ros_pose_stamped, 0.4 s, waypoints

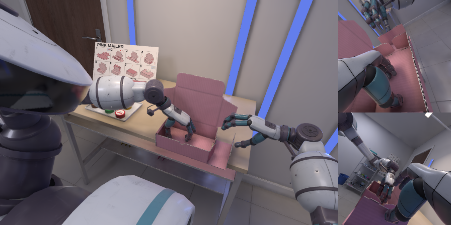R 701 -272 919, 0 74 -68, 1 68 74, 77, tips 22 9 153, 30 106 155, 6 107 154. L 699 -43 823, 2 0 -100, -30 96 -1, 59, tips 21 -18 153, 29 -97 155, 5 -97 155. Base. Camera 43 -249 1445, 76 30 -58, 39 -92 4
right_pose: {position: {x: 0.7015, y: -0.2717, z: 0.9188}, orientation: {x: -0.007, y: -0.916, z: -0.402, w: 0.002}}
right_gripper: {position: 0.0775}
right_thumb: {thumb_x: 0.0219, thumb_y: 0.0087, thumb_z: 0.1532}
right_index: {index_x: 0.0301, index_y: 0.1064, index_z: 0.1550}
right_middle: {middle_x: 0.0056, middle_y: 0.1067, middle_z: 0.1544}
left_pose: {position: {x: 0.6990, y: -0.0434, z: 0.8231}, orientation: {x: -0.149, y: 0.989, z: -0.002, w: 0.009}}
left_gripper: {position: 0.0591}
left_thumb: {thumb_x: 0.0213, thumb_y: -0.0179, thumb_z: 0.1530}
left_index: {index_x: 0.0294, index_y: -0.0974, index_z: 0.1545}
left_middle: {middle_x: 0.0055, middle_y: -0.0974, middle_z: 0.1548}
base: {forward: 0.0000, left: 0.0000, turn_left: 0.000}

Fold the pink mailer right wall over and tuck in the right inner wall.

right_pose: {position: {x: 0.7029, y: -0.2776, z: 0.9162}, orientation: {x: -0.009, y: -0.916, z: -0.400, w: 0.002}}
right_gripper: {position: 0.0773}
right_thumb: {thumb_x: 0.0217, thumb_y: 0.0085, thumb_z: 0.1530}
right_index: {index_x: 0.0301, index_y: 0.1066, index_z: 0.1550}
right_middle: {middle_x: 0.0055, middle_y: 0.1068, middle_z: 0.1543}
left_pose: {position: {x: 0.6987, y: -0.0429, z: 0.8117}, orientation: {x: -0.150, y: 0.989, z: -0.014, w: 0.008}}
left_gripper: {position: 0.0596}
left_thumb: {thumb_x: 0.0234, thumb_y: -0.0162, thumb_z: 0.1539}
left_index: {index_x: 0.0306, index_y: -0.0983, index_z: 0.1545}
left_middle: {middle_x: 0.0054, middle_y: -0.0975, middle_z: 0.1548}
base: {forward: 0.0003, left: 0.0003, turn_left: 0.000}
